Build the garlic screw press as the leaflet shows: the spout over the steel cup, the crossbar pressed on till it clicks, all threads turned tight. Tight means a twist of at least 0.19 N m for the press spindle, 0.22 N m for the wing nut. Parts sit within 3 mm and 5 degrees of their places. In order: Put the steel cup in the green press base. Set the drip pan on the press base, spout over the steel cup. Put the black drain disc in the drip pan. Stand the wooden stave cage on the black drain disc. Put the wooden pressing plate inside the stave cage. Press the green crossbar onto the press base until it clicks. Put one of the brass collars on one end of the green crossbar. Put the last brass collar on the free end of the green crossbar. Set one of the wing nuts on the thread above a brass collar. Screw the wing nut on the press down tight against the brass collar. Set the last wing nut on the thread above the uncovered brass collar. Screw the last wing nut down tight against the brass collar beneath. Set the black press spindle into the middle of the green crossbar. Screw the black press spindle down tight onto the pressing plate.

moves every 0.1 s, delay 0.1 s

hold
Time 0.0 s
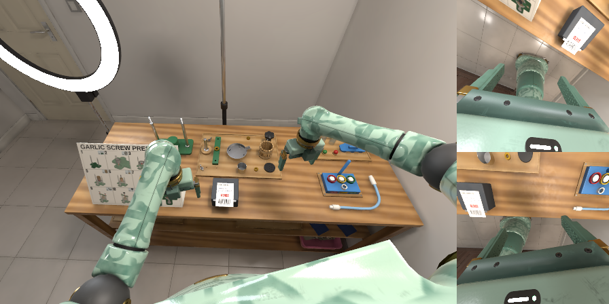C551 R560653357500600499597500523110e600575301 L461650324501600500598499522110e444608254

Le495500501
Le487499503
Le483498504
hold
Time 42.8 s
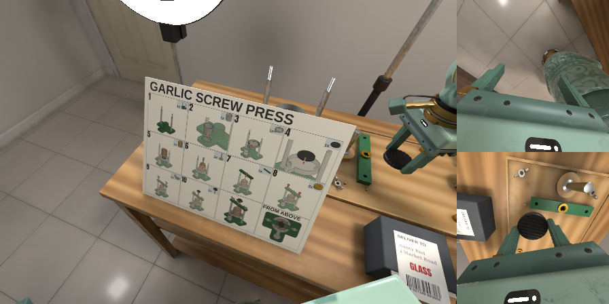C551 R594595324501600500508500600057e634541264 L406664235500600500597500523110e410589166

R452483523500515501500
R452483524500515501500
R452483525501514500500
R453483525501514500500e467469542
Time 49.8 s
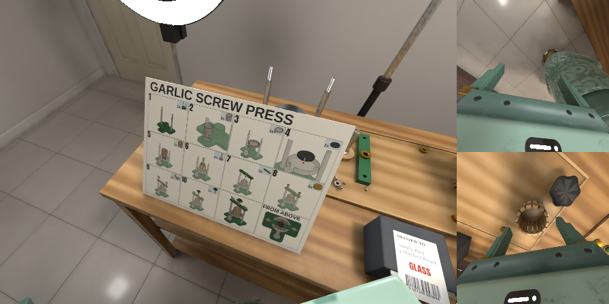C551 R662606315500600500593500537090e632561251 L405664235500600500597500523110e410589166

R499527500
R500519500
R500510500
hold
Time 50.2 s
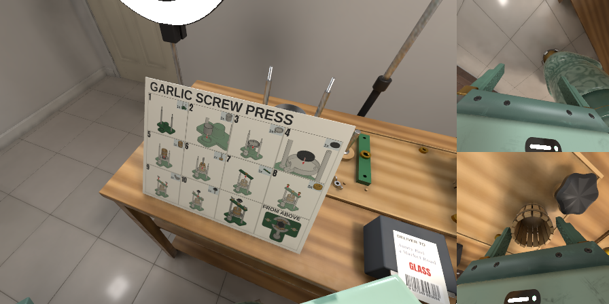C551 R662613315500600500593500537090e631565250 L405664235500600500597500523110e410589166

hold
hold
R500500500500500500460
R500500500500500500460
R500499500500500500460
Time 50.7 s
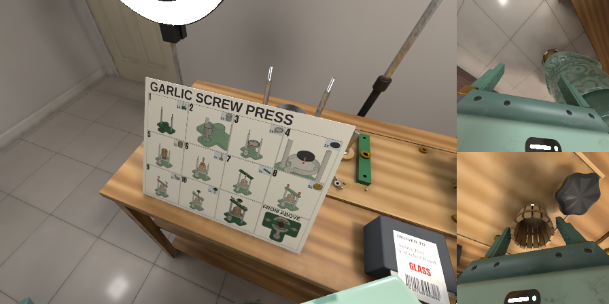C551 R662613315500600500593500537075e631565251 L405664235500600500597500523110e410589166

R500499499500500500490
R500491499500500500490
R500477500500500500490
R499461500
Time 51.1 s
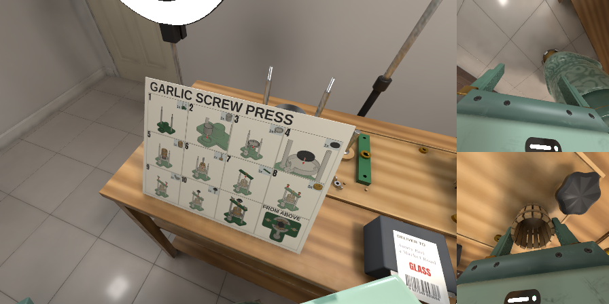C551 R662609315500600500593500537075e632563250 L405664235500600500597500523110e409589166

R498450500
R494453501
R486464503
R473478506499499500500
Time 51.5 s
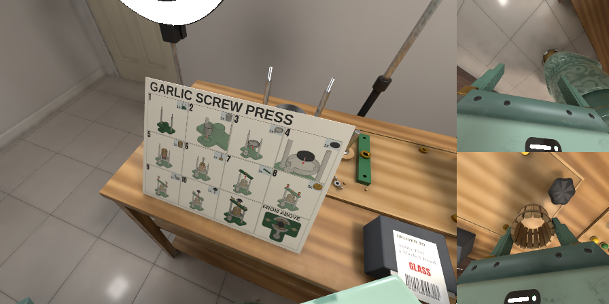C551 R660592316500600501593500537075e634555251 L405664235500600500597500523110e410589166

R458487510499497500500
R448493512500497500500
R443495513500497501500
R443496512500497501500
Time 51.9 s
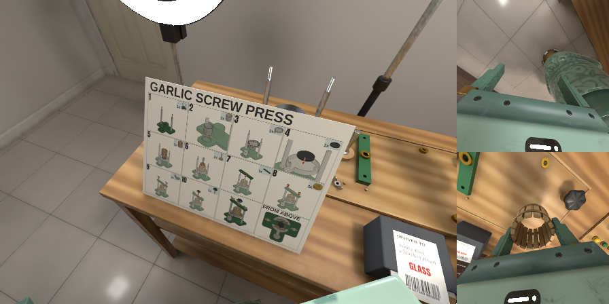C551 R640587321501600500592499540075e635552252 L405664235500600500597500523110e410589166

R444496512500497501500
R444496513500497501500
R443495513500496501500
R444495513500497501500
